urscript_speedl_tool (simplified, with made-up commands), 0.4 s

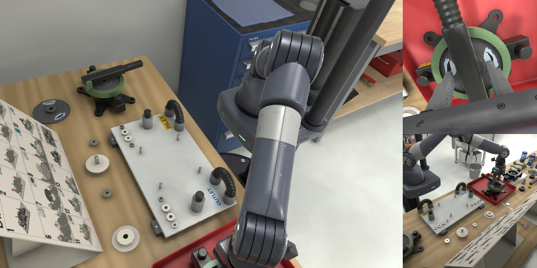R 147 663 195, 1 100 0, 52 0 -85, 50. Base. Camera 740, 10 74 67, 99 -13 0

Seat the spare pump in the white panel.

speedl(in_tool([0.002, -0.015, -0.107, 0.00, 0.00, 0.00]), a=5)
rq_move(140)
set_base([0.000, 0.000, 0.000])
